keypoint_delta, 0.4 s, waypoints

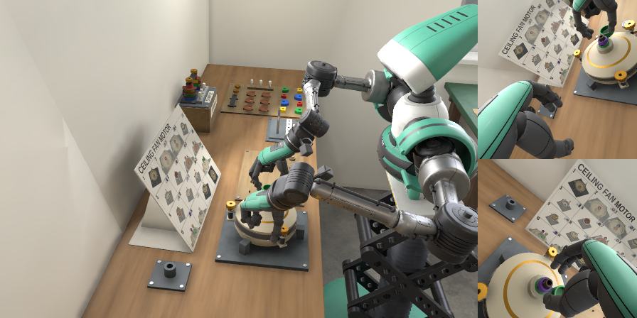R 108 748 1092, 0 100 -1, -99 0 11, 39, tips 15 20 125, 24 74 126, 6 73 125, -10 40 66, -22 39 60. L 80 706 847, 0 100 0, 62 -1 -78, 52, tips 15 -13 124, 24 -80 125, 6 -80 125, -10 -40 66, -21 -39 60. Base. Camera 926, 2 52 85, 100 -3 0

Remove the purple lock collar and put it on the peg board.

R499535502496499500505499499t500500500i500501499m500499500r500500499l500500500 L500500500497500504503500497t500500500i500501500m500501500r499500500l500500500 B500500500
